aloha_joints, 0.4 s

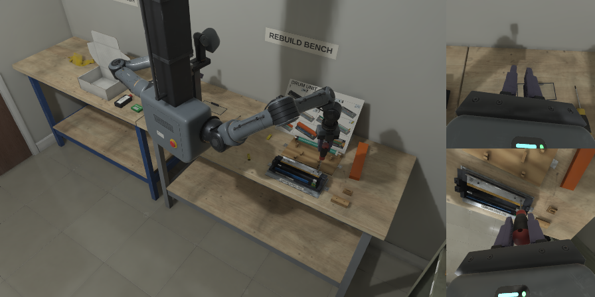R joints -8 134 -6 100 -65 40 -112, 396 -547 211, 0 0 -100, 67 -74 0, 31. L joints 35 90 -20 136 -64 -24 -50, 484 380 192, 77 0 -64, 0 -100 0, 18. Torso joints 348. Base. Camera -793 -1054 1316, 53 52 -67, 69 -73 -2
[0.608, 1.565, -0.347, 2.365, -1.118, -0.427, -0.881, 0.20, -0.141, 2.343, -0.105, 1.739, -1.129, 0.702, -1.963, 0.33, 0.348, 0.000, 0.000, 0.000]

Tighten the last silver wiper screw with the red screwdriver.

[0.607, 1.570, -0.348, 2.366, -1.115, -0.424, -0.880, 0.20, -0.151, 2.280, -0.052, 1.730, -1.204, 0.651, -1.511, 0.23, 0.348, 0.000, 0.000, 0.000]
